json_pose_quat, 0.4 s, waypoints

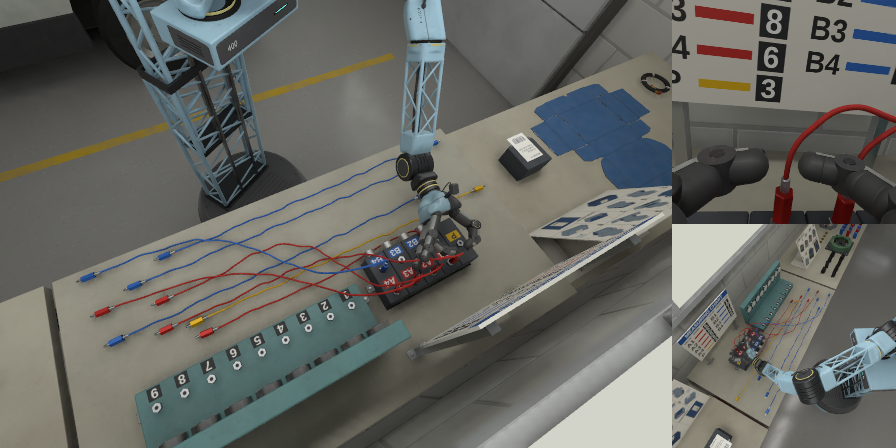R 942 -124 146, 81 -58 -4, -58 -81 6, 22, tips 0 -24 158, 30 123 159, 0 21 160, -30 122 159. Base. Camera 796 -588 907, -19 40 -89, 84 54 6
{"arm": {"position": [0.942, -0.124, 0.146], "rotation": [0.234, 0.691, -0.199, 0.654], "gripper": 0.022, "thumb": [0.000, -0.024, 0.158], "index": [0.030, 0.123, 0.159], "middle": [0.000, 0.021, 0.160], "ring": [-0.030, 0.122, 0.159]}, "base": [0.000, 0.000, 0.000]}

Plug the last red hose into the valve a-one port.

{"arm": {"position": [0.941, -0.130, 0.123], "rotation": [0.215, 0.692, -0.217, 0.654], "index": [0.030, 0.125, 0.156], "middle": [0.000, 0.022, 0.160], "ring": [-0.030, 0.125, 0.156]}}
